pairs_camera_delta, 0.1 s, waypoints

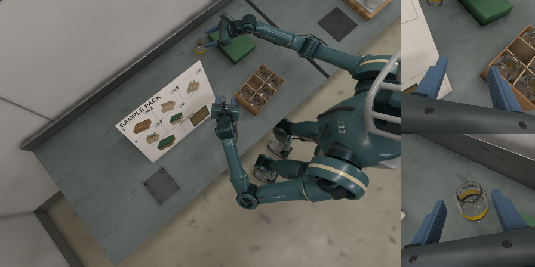R 36 -458 1129, -82 7 57, 5 -98 19, 63. L 105 -149 1012, 7 -66 75, 100 9 -2, 55. Base. Camera 1121, 0 -21 -98

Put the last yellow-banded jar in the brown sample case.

R: position x=-40 y=+5 z=+28 rotation rx=-0.5 ry=+0.3 rz=+0.8 | L: position x=+0 y=+0 z=+0 rotation rx=+0.1 ry=+0.3 rz=+0.0 | base forward=+0 left=+0 turn_left=+0.0
